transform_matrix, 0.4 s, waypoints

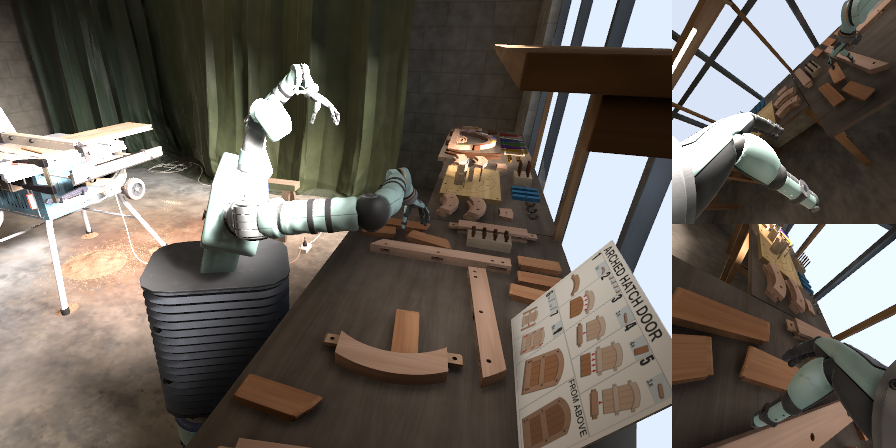R 646 -35 77, -1 0 -100, 94 35 -1, 76, tips 13 -5 105, 18 83 106, 3 84 105. L 398 390 347, 0 0 -100, -96 29 0, 81, tips 13 10 103, 18 -89 104, 3 -90 105. Base. Camera 167 -1163 641, 16 89 -43, 98 -17 1
right matrix: -0.348 0.938 -0.007 0.646 0.938 0.348 -0.004 -0.035 -0.002 -0.009 -1.000 0.077; gripper: 0.076; thumb: 0.013 -0.005 0.105; index: 0.018 0.083 0.106; middle: 0.003 0.084 0.105
left matrix: -0.289 -0.957 -0.001 0.398 -0.957 0.289 0.001 0.390 0.000 0.002 -1.000 0.347; gripper: 0.081; thumb: 0.013 0.010 0.103; index: 0.018 -0.089 0.104; middle: 0.003 -0.090 0.105
base: 0.000 0.000 0.000

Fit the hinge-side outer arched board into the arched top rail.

right matrix: -0.713 0.701 0.000 0.700 0.701 0.713 0.000 -0.031 -0.001 0.000 -1.000 0.058
left matrix: -0.289 -0.957 -0.002 0.398 -0.957 0.289 0.001 0.391 0.000 0.003 -1.000 0.347
